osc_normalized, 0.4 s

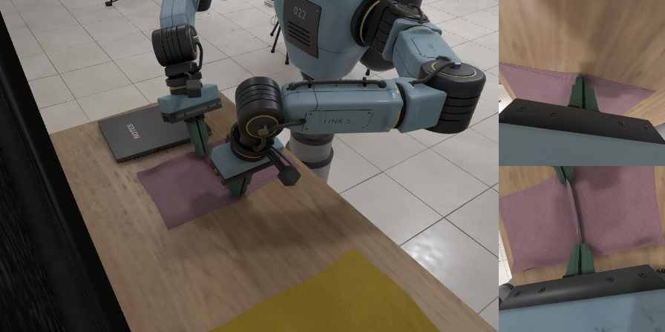R 499 189 17, 0 43 -90, 100 0 0, 2. L 499 323 16, 0 -25 -97, 100 0 0, 2. Camera 801 781 545, -44 -62 -65, -83 56 3

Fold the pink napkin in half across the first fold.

[0.089, 0.007, 0.388, -0.014, -0.293, -0.004, 1.00, 0.087, -0.001, 0.395, -0.004, -0.312, -0.002, 0.98]
